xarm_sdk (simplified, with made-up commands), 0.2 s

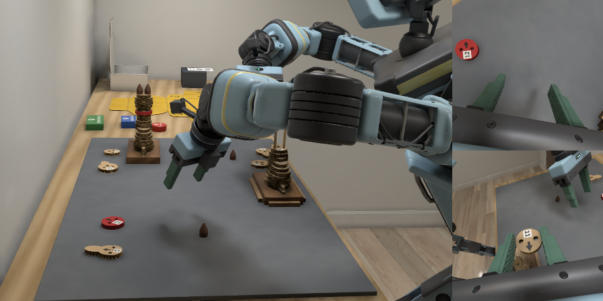R 461 -5 213, -21 80 -56, 97 25 0, 37. L 582 195 99, 42 -31 -85, -59 -81 0, 66. Base. Camera 272 1290 515, 19 -94 -30, -98 -21 4
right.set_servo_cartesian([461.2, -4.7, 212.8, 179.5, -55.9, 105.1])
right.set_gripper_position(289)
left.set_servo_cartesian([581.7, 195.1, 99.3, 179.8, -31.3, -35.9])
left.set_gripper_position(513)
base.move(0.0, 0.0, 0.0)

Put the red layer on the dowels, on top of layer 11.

right.set_servo_cartesian([424.2, -23.3, 224.8, 179.5, -55.9, 108.6])
right.set_gripper_position(216)
left.set_servo_cartesian([638.8, 237.5, 89.8, 180.3, -35.6, -25.7])
base.move(-0.1, -0.1, 0.0)
